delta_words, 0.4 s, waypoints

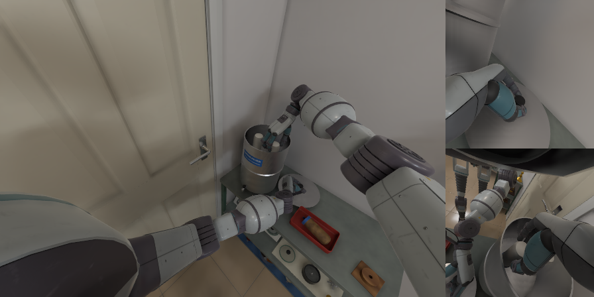R 262 536 621, 1 100 1, -91 1 -42, 56, tips 21 20 153, 30 96 155, 6 96 154. L 457 815 572, 82 54 20, 23 0 -97, 11, tips 21 -36 153, 23 -80 154, 9 -56 78. Base. Camera 857, 0 67 74, 100 0 0

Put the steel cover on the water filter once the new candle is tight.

R left 1 down 2 tipaway 0 close 10t500505500i500494499m500495500 L right 0 tipaway 0 close 11t502472491i505528490m500500500 B500500500
